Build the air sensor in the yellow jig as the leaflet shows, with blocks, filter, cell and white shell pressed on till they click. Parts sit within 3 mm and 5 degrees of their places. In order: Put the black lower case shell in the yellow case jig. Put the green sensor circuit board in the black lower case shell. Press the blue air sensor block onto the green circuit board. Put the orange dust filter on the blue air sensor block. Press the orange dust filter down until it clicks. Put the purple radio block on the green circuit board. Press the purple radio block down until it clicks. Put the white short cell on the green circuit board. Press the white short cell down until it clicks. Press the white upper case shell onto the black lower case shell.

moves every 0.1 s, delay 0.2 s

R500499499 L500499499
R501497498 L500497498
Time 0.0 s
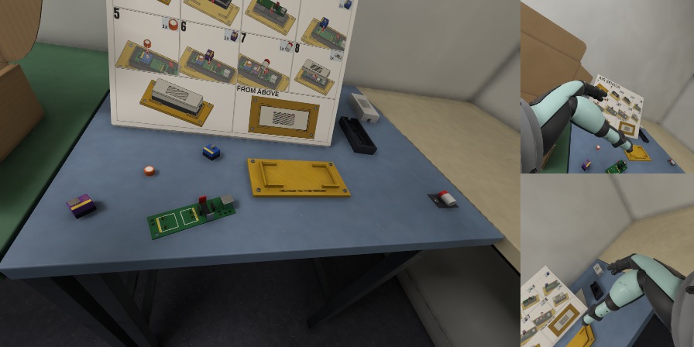C543 R596513293425520563567519572081t513490603i518589604m503590605e629545191 L442505271593516534531519407081t513510603i518411604m503411605e383569211 E474521

R501494498e499490496 L501493498e498492492
R501490497e499481492 L501489497e497485484
R501487496501500500500e501476491 L501486496501500500500e498481481
R501484497e502472492 L501484497e500479482
R501481498e504467493 L501481498e502476484
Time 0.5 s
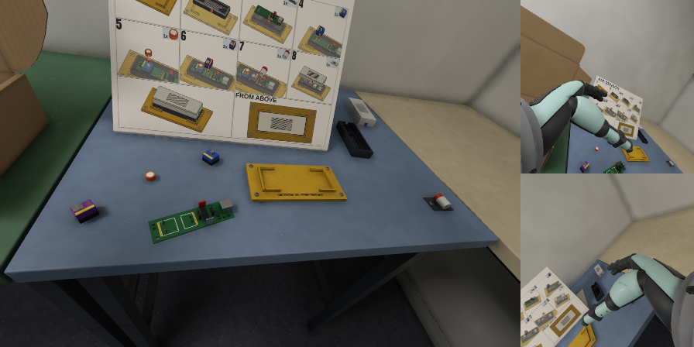C542 R596514295425520563566519572081t513490603i518589604m503590605e628544191 L441505272593516535532520407081t513510603i518411604m503411605e381568209 E474521

R501479499e505464493 L500479499e503473484
R501476499e506462493 L500476499e503470485
R500474498e507463496 L501473499500500501500e502468487
R500477498500500501500e508469498 L500476499e503472488
R500479499e510474501 L500479499e504476489
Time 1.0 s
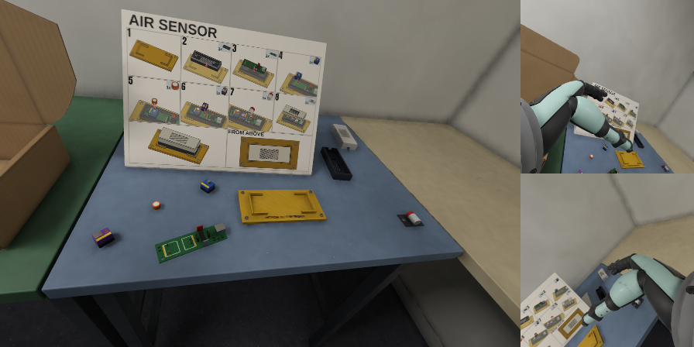C538 R591518304424520562565519573081t513490603i518589604m503590605e627543197 L437510279592515536532520408081t513510603i518411604m503411605e378570207 E474521

R501479500e511477503 L500480499e505477490
R501480500e511478504 L500480499e505477491
R500479499e510478504 L501479499e505477492
R500480498e510479504 L500480499e505478492
R500478499e510478504 L500478499e504476492
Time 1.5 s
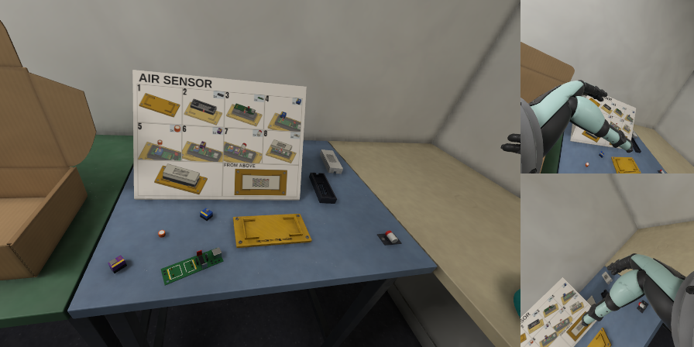C534 R587524314423519561564519574081t513490603i518589604m503590605e628545207 L433515287592516537533521408081t513510603i518411604m503411605e376571209 E474521

R500478499e509478505 L500478499e504476493
R501480499e508480504 L500480500e504478493
R501481499e508480504 L500481500e504479494
R500479499e508479505 L500479499e504477494
R500478499e507478505 L500479499e504477494
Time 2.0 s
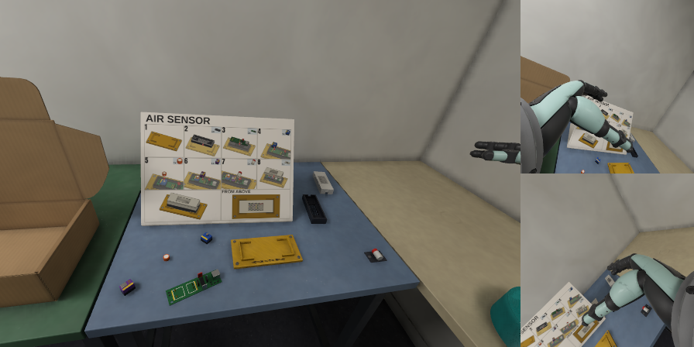C531 R582528323423519561564519575081t513490603i518589604m503590605e630549218 L429519295591516537534520408081t513510603i518411604m503411605e375573212 E474521

R500480499e507479504 L500480499e504478495
R500479499e506479505 L500479499e504477495
R500478499e506478504 L500479499e504477495
R500478499e506477504 L500478499e504477495
R500477499e505477504 L500477499e503475496
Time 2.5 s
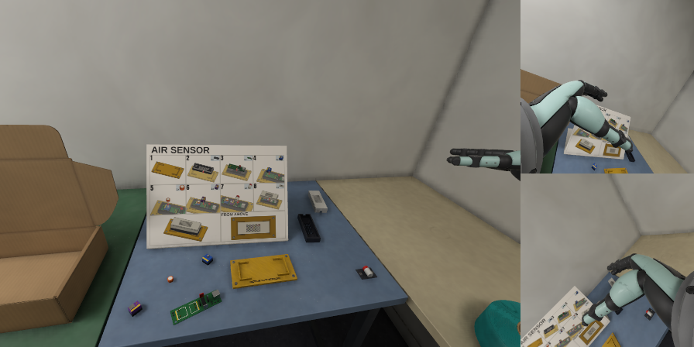C528 R578531330423519560563519575081t513490603i518589604m503590605e630552229 L425522302591516538534521408081t513510603i518411604m503411605e374575216 E474521

R500478500e505479504 L500478499e503477496
R500480500e504480504 L500480500e503479496
R500480499e504480503 L500481500e503479496
R500479499e504479503 L499480499e503478496
R500478499500500499500e504478503 L500478499e503477496
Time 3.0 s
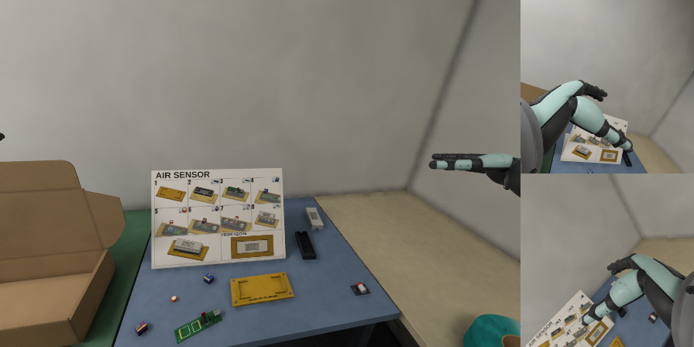C525 R575533337423519560563519575081t513490603i518589604m503590605e630553237 L422524308591516538534521408081t513510603i518411604m503411605e373575220 E474521

R500477498e503477503 L500477499e503476497
R499477499e503477503 L500478499e502476497
R500479499e503479503 L500479499e502478497
R500479499e503480502 L499479500500500499500e502478497
R499476500e502478503 L499477500e502475497
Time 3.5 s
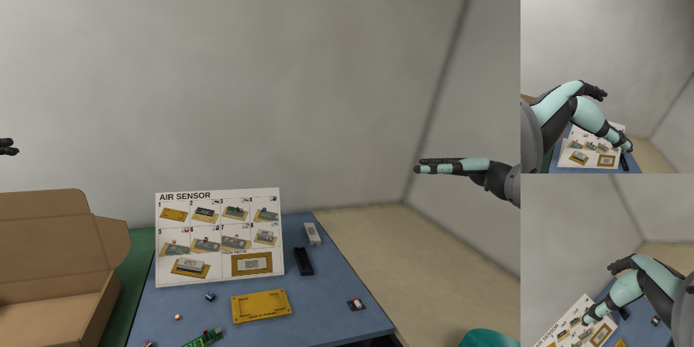C523 R572535342423520560563519575081t513490603i518589604m503590605e630554244 L419526313591516538535520408081t513510603i518411604m503411605e372575223 E474521

R500479500e502479503 L500479499e502477497
R500479499e502480502 L500479499e502477498
R500477499e502479503 L500477499e501475498
R500478499e502480503 L500479499e501476498
R500480499e501481502 L499481500e501478497
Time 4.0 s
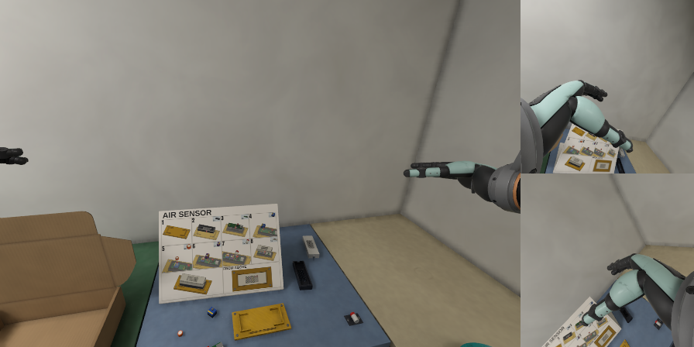C522 R570536346423520560563519575081t513490603i518589604m503590605e629556249 L417528317591515538535520408081t513510603i518411604m503411605e371576225 E474521

R499483500e501482502 L499483500499499500500e501480497
R499486500e501486502 L499487499e501484497
R500490499499500500500e501492502 L500490499500500500500e500488498
R500493499e500497503 L500493499e500492500
Re500501503 Le499496498
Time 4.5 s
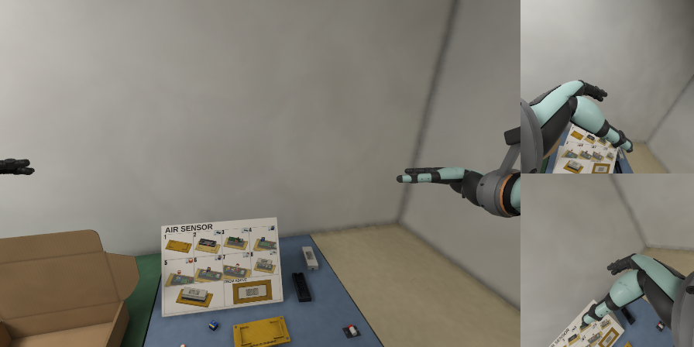C521 R569539349423520560563519575081t513490603i518589604m503590605e629558252 L416531319591516539535519409081t513510603i518411604m503411605e371576225 E474521

hold
hold
hold
hold
B502498498
B509492492
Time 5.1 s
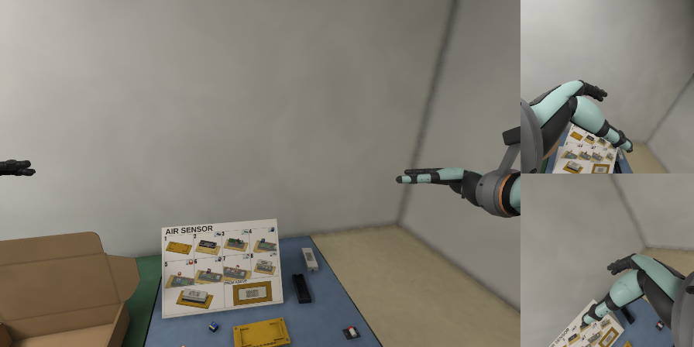C521 R569539349423520560563520575081t513490603i518589604m503590605e629558253 L416531319591516538535519408081t513510603i518411604m503411605e371574224 E474521

B519483483
L502499508 B528475474
B535467467
B541462463
R503501506500500500500 B544459460
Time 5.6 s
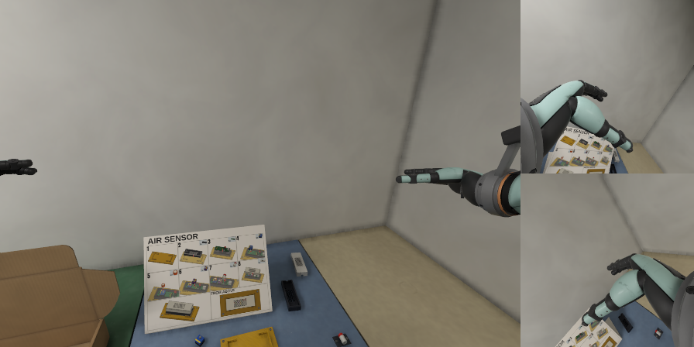C520 R569538350423520560563519575081t513490603i518589604m503590605e629558256 L416530321591515539535520409081t513510603i518411604m503411605e371574224 E474521

B543459460
B540462462
B535467467
B528474473
R498495492 B520482481
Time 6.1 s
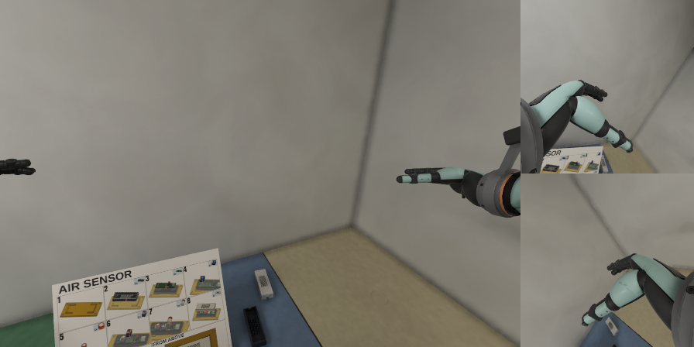C521 R569539348423521560563520575081t513490603i518589604m503590605e628558249 L416531319591516538535519408081t513510603i518411604m503411605e370574218 E474521

B510491491
L496498493
hold
hold
hold
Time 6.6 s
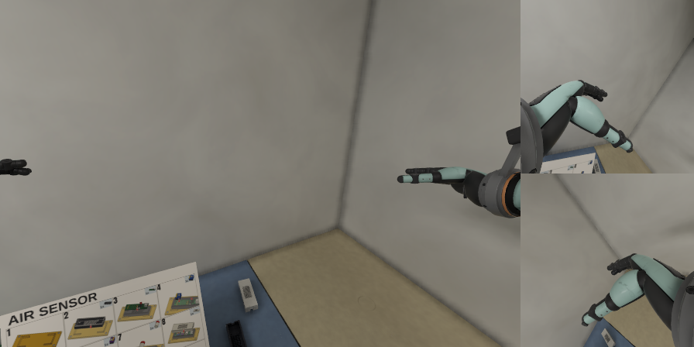C521 R569539347423520560563520575081t513490603i518589604m503590605e629558251 L415530318591516538535519408081t513510603i518411604m503411605e370574222 E474521

hold
hold
hold
hold
hold
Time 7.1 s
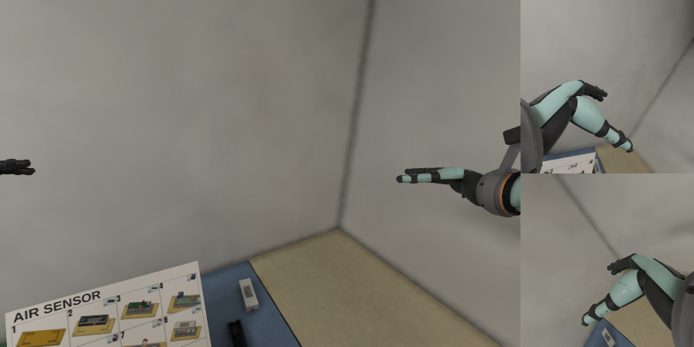C521 R569539349423520560563519575081t513490603i518589604m503590605e629558252 L416530319591516538535519408081t513510603i518411604m503411605e371574224 E474521

hold
E509512
E528539
E552572
E571599
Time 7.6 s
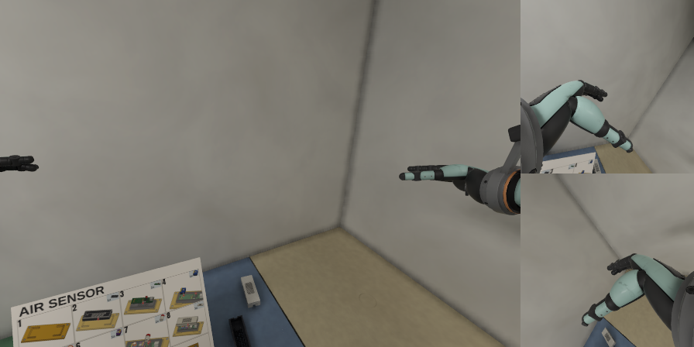C522 R572538347424520562565519574081t513490603i518589604m503590605e630558251 L418530321592516537533520408081t513510603i518411604m503411605e371574228 E475522

E579609
E572600
E552573
hold
hold
